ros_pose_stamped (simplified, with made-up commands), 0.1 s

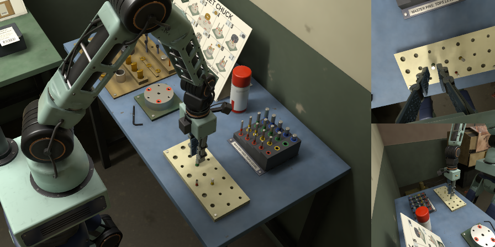R 404 -17 58, 2 1 -100, 0 -100 -1, 22. Base. Camera -52 -704 1080, 35 58 -74, 85 -52 -1
pose: {position: {x: 0.4044, y: -0.0166, z: 0.0578}, orientation: {x: -1.000, y: -0.001, z: -0.008, w: 0.004}}
gripper: {position: 0.0215}
base: {forward: 0.0000, left: 0.0000, turn_left: 0.000}

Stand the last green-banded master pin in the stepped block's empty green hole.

pose: {position: {x: 0.4044, y: -0.0166, z: 0.0357}, orientation: {x: -1.000, y: -0.001, z: -0.005, w: 0.006}}
base: {forward: -0.0001, left: 0.0001, turn_left: 0.000}
